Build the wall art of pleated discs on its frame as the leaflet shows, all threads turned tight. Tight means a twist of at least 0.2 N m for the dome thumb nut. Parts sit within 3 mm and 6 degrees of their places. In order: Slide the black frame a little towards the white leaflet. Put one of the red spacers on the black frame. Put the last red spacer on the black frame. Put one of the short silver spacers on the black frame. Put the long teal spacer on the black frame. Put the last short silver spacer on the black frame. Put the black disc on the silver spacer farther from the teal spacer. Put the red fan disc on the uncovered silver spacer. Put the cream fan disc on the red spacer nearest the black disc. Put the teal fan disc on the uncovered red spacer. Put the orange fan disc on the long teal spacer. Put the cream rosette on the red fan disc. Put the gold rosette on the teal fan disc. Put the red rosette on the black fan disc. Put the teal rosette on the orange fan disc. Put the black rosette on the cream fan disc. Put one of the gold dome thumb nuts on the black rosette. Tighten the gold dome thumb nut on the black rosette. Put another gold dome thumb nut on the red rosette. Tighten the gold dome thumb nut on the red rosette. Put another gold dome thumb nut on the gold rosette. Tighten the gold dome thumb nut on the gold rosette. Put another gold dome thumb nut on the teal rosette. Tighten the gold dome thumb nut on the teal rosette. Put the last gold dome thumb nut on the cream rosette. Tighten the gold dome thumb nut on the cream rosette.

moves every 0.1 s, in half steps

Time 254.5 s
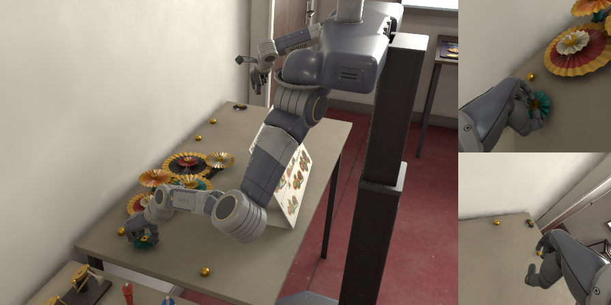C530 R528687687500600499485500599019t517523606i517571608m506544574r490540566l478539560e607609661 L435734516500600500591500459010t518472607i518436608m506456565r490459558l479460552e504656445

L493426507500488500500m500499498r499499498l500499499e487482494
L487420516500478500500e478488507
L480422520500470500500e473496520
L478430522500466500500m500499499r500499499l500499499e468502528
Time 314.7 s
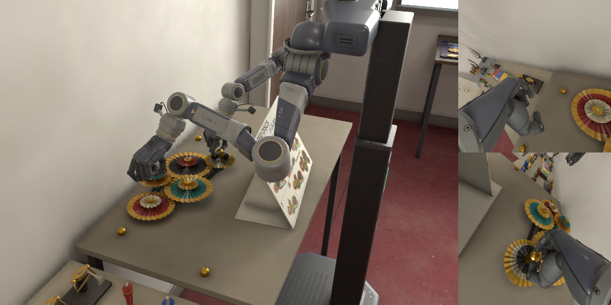C530 R491721623500600500438500421011t517529606i518565607m507544564r490541557l479541552e558654698 L442687528501600500584499555019t516477607i517429608m506457574r490460566l479461559e525650494

R504500499500568500500m500501499r499501499l500501499
R503500501500544500500
R503500501500516500500
R502500499i501493497r500501499
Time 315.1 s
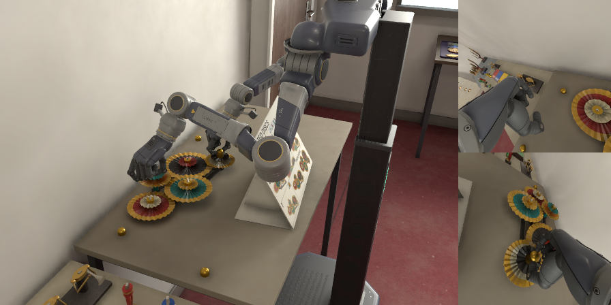C530 R491721623499600500420499440012t517528607i518565607m507545563r490542556l478542551e564661696 L442687528501600500584500555019t516477607i517429608m506457574r490460566l479461559e525650494

hold
Rt502506498i501495498
Rt500502499i500498499
R502500499500494500500t500499500i500501500r500499500
R503500498500468500500t500498500i500502500
R502502499502442499500t500496501i500503500
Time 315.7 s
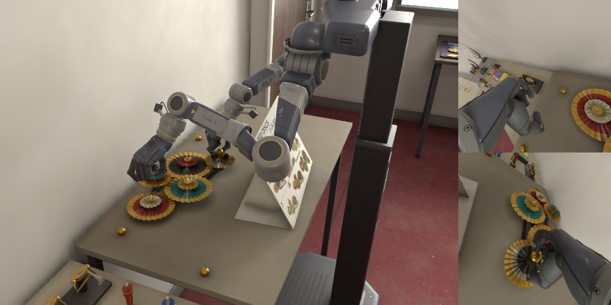C530 R491721622499600500427499432014t516527607i518566608m507545563r490542556l478542551e562657698 L442687528501600500584500555019t516477607i517429608m506457574r490460566l479461559e525650494

R498500501502432499500t500495501i500504500
R498498501500432500500
R502498499500426500500t500499499m500499504r500499502l500500502
R504498499500418500500i499501500m500500506r500499506l500499503
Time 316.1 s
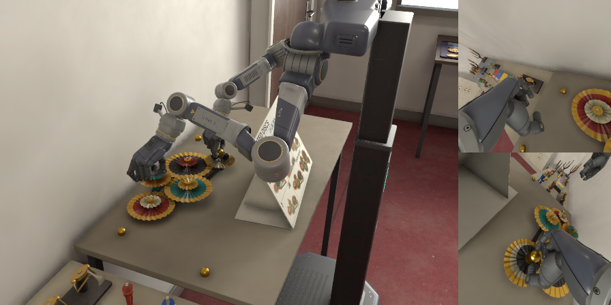C530 R490722622500600501471501404020t516522608i518570608m507544564r490541557l478542551e552650696 L442687528501600500584499555019t516477607i517429608m506457574r490460566l479461559e525650494

R503498498500410500500m500500506r500500505l501498506
R505498497500402500500m500500506r500500503l500499504e430482431
R505498497500396500500m500499505r500500502l500500502
R503498498498396501500r500500502l500500502
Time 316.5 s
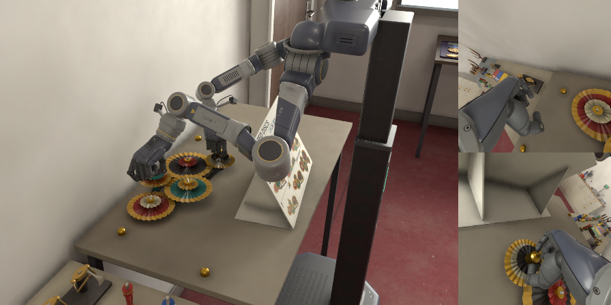C530 R491722622500600501542501409019t516523607i517570608m507544572r490540562l478540556e538647682 L442687528501600500584500555019t516477607i517429608m506457574r490460566l479461559e525650494

R503498498498428501500m500500502r500500502
R503498501500470500500r500500502
Rr500500502l500500501
Rr500500502
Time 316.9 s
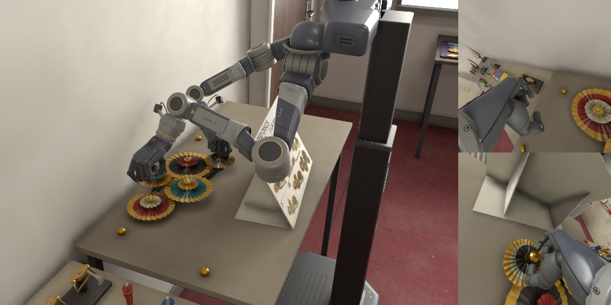C530 R491721621500600500570500428019t516523607i517570608m507544574r490540564l478540558e532645673 L442687527501600500584499555019t516477607i517429608m506457574r490460566l479461559e525650494

Rl501500501
hold
Rt501506500i501494500l501499501
R504498502500504500500t501508500i501496500
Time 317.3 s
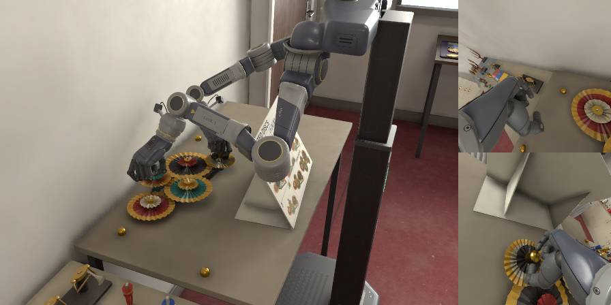C530 R491722621500600500569500428019t516523607i517570608m507544574r490540566l479540559e532645672 L442687528501600500584499555019t516477607i517429608m506457574r490460566l479461559e525650494

R504498502500506500500t500503499i500497499m500500499r500500499l500499500e499494506
R504500502500506500500t500504498i500496498m500500497r500500497l500500498
R504500502500504500500t501506497i501494497l501500497
R504498502500504500500i501495498m500500497r500500497
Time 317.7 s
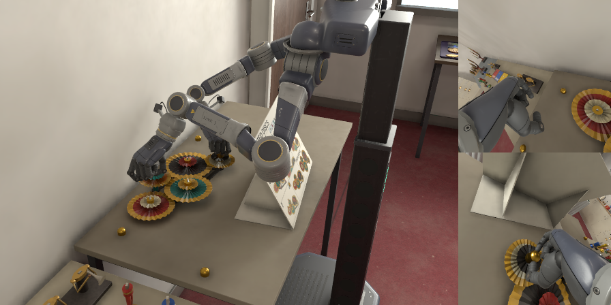C530 R491722621500600500566500425012t516528606i518565607m507544572r490540564l479539558e532645674 L442687528501600500584499555019t516477607i517429608m506457574r490460566l479461559e525650494

R503498501500518500500t501507498i501494498m500500497r500500497l501500497
R504498502500554500500m500500497r500500497
R502498503501586502500t501507498i501493498m500500497r500500497l500500498e560524580
R503500505499598503500t502508497m500500497r500500497l500500498
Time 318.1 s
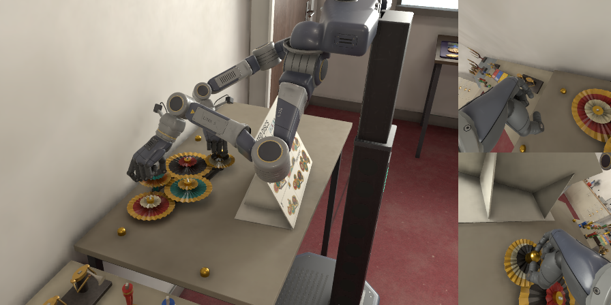C530 R491722622500600501534501406011t516529606i518565607m507544568r490540560l479539555e540648684 L442687527501600500584499555019t516477607i517429608m506457574r490460566l479461559e525650494

R502500503498596501500m500500497l500500498e568516570
R502500503498588501500
R502500503500580500500m500500497r499501498l500501499
R504500502500574500500
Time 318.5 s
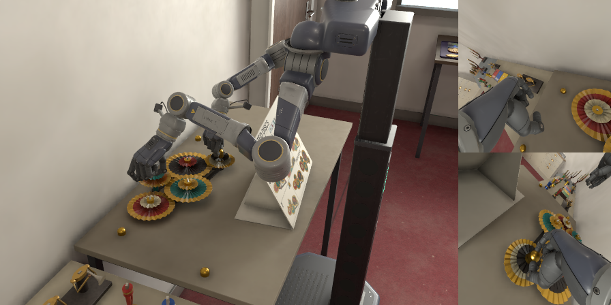C530 R491722622500600500475500403011t517529606i518565607m507544565r490540558l479539553e552650697 L442687528501600500584499555019t516477607i517429608m506457574r490460566l479461559e525650494

R506500501500568500500e531510518
R506500501500566500500m500501499r500501499l500501499e540536502
R506500501500568500500
R503498501498550501500
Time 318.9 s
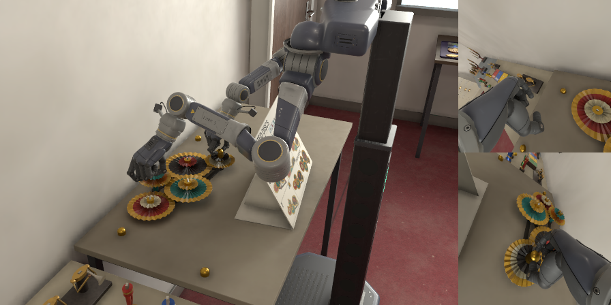C530 R491722623500600500426500433011t517529606i518565607m507545563r490541557l478541551e561657698 L442687528501600500584499555019t516477607i517429608m506457574r490460566l479461559e525650494

Rr500502499l500501499
R502498499500504500500
hold
Rt501507497i501494497
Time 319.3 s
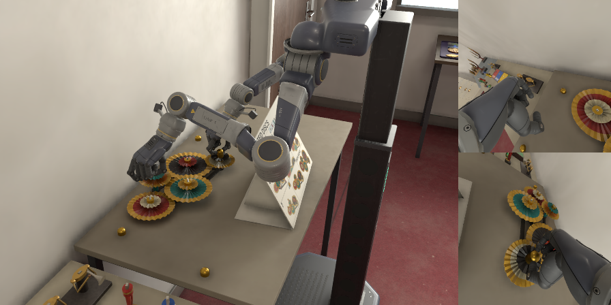C530 R491722623499600499420499440011t517529606i518565607m507545562r490543556l478542551e563659697 L442687528501600500584500555019t516477607i517429608m506457574r490460566l479461559e525650494

R503500501502498499500t501503499i501497499
R503500501502496499500t500499500i500501500
R502500499502476499500t500498500i500502500
R502500499500450500500t499497501i499503500
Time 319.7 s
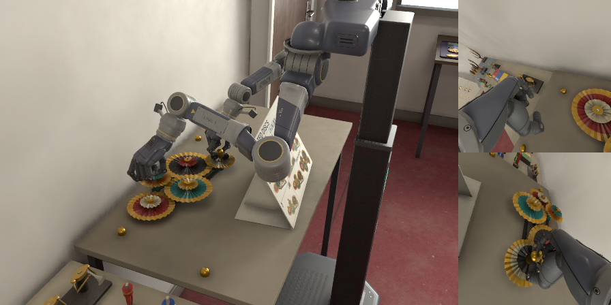C530 R491722622500600500429500430014t517527607i518567608m507545562r490543556l478542550e561657698 L442687528501600500584500555019t516477607i517429608m506457574r490460566l479461559e525650494

R500500500500436500500t499496501i499504500
R499498503500434500500t500496501
R500498500500430500500t500498499m500499503r500499502l501498502
R503498498500422500500t501499499m500499506r500500504l501497503
